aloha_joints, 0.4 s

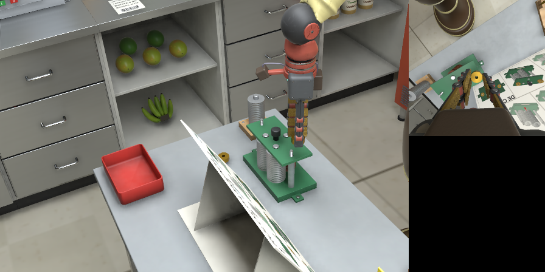R joints 4 10 30 90 0 49 -153, 592 -42 186, 1 0 -100, 52 85 0, 29. Torso joints 260. Base. Camera 1193 795 968, -32 -73 -60, -88 46 -9
[0.076, 0.167, 0.519, 1.579, -0.001, 0.862, -2.669, 0.22, 0.260, 0.000, 0.000, 0.000]

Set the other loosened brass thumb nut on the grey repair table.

[-0.018, 0.096, 0.564, 1.686, 0.002, 0.784, -1.973, 0.15, 0.262, 0.000, 0.000, 0.000]
